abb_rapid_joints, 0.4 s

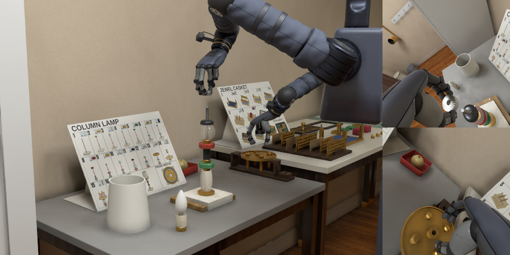R joints 75 72 -108 126 25 -60 88, 449 -297 131, 0 0 -100, 99 -15 0, 43, tips 15 18 125, 24 76 125, 6 76 125, -10 40 66, -21 39 60. L joints 123 19 -114 102 102 -107 153, 483 134 381, 0 0 -100, -15 -99 0, 25, tips 15 -23 124, 24 -63 125, 6 -63 125, -10 -43 56, -22 -42 51. Torso joints 729. Base. Camera -209 1562 560, 45 -87 -19, -89 -46 0
T_ROB_R: MoveAbsJ [75.3,71.5,-108.2,126.3,25.1,-59.9,87.8], vmax, fine, tool0;
T_ROB_R: g_MoveTo 43.4;
T_ROB_R: Set_thumb [15.3,17.8,124.6];
T_ROB_R: Set_index [23.6,76.2,125.4];
T_ROB_R: Set_middle [6.3,76.2,125.1];
T_ROB_R: Set_ring [-9.7,40.5,66.3];
T_ROB_R: Set_little [-21.2,39.3,60.0];
T_ROB_L: MoveAbsJ [122.7,18.9,-113.9,101.7,102.4,-106.9,153.2], vmax, fine, tool0;
T_ROB_L: g_MoveTo 25.3;
T_ROB_L: Set_thumb [15.3,-22.6,124.0];
T_ROB_L: Set_index [24.4,-63.2,125.1];
T_ROB_L: Set_middle [5.8,-62.8,124.8];
T_ROB_L: Set_ring [-10.4,-43.3,55.6];
T_ROB_L: Set_little [-22.0,-41.9,50.9];
Set_torso [728.9];
Set_base [0.0,0.0,0.0];

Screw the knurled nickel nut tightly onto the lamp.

T_ROB_R: MoveAbsJ [75.4,71.7,-108.2,126.4,25.2,-59.9,87.7], vmax, fine, tool0;
T_ROB_R: g_MoveTo 43.8;
T_ROB_R: Set_thumb [15.4,17.5,124.6];
T_ROB_R: Set_index [23.6,76.8,125.3];
T_ROB_R: Set_middle [6.3,76.3,125.0];
T_ROB_R: Set_ring [-9.7,40.5,66.4];
T_ROB_R: Set_little [-21.0,39.3,60.1];
T_ROB_L: MoveAbsJ [124.4,12.0,-121.9,97.3,110.3,-101.0,159.8], vmax, fine, tool0;
T_ROB_L: g_MoveTo 10.6;
T_ROB_L: Set_thumb [17.0,-40.4,119.3];
T_ROB_L: Set_index [22.9,-54.2,122.3];
T_ROB_L: Set_middle [5.5,-55.1,121.5];
T_ROB_L: Set_ring [-10.6,-43.6,55.3];
T_ROB_L: Set_little [-21.6,-41.8,50.9];
Set_torso [728.0];
Set_base [0.0,-0.1,0.0];
